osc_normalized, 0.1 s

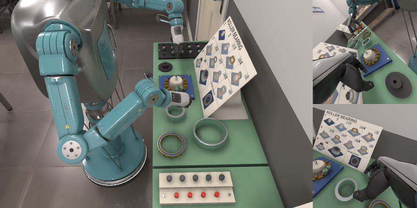R 419 -225 976, 0 43 -90, 100 0 0, 42, tips 15 7 124, 15 86 125, 7 44 74. L 436 143 955, 0 0 -100, -20 98 0, 19, tips 15 -23 125, 15 -70 125, 7 -43 74. Base. Camera 357 -808 1637, -3 67 -75, 100 0 -4

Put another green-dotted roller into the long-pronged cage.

[0.000, 0.000, 0.000, 0.000, 0.000, 0.000, 0.12, 0.000, 0.000, 0.000, 0.000, 0.000, 0.000, 0.000, 0.000, 0.000, -0.011, 0.138, 0.002, 0.003, 0.002, 0.120, 0.60, 0.000, 0.000, 0.000, 0.000, 0.000, 0.000, 0.000, 0.000, 0.000, 0.000, 0.000, 0.000]
